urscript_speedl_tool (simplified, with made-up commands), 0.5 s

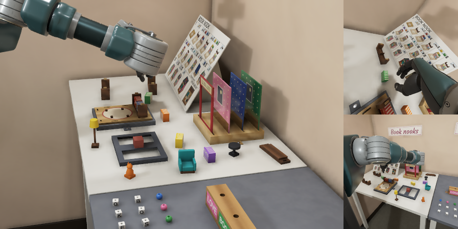R -87 544 1590, 9 99 10, 63 -13 76, 20, tips 15 30 124, 24 66 126, 6 64 125, -10 40 66, -21 39 59. Base. Camera 1462, 0 40 92, 100 -1 0

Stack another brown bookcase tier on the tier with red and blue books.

speedl(in_tool([0.084, 0.128, 0.049, 0.12, 0.07, -0.71]), a=5)
rq_move(208)
set_thumb([0.000, -0.003, 0.000])
set_index([-0.001, -0.002, 0.000])
set_middle([0.000, 0.000, -0.001])
set_ring([-0.002, 0.000, 0.000])
set_little([0.000, 0.000, 0.000])
set_base([0.000, 0.000, 0.000])
